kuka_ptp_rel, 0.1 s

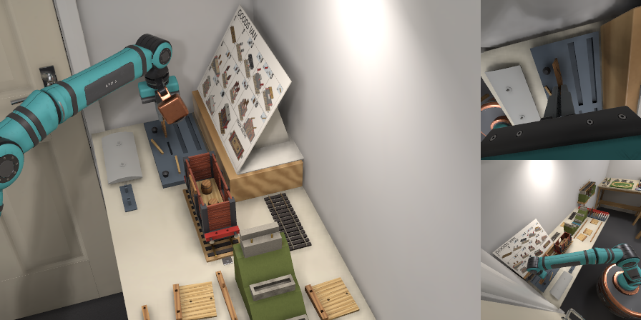R joints -25 28 68 0 84 127, 848 370 90, 0 0 -100, 98 -21 0, 4. Base. Camera 353 -1095 1243, 34 67 -66, 87 -48 -4

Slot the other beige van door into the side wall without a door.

PTP_REL {A1 0.01, A2 -0.02, A3 -1.35, A4 0.00, A5 1.37, A6 -0.01}
GRIP(0.0)
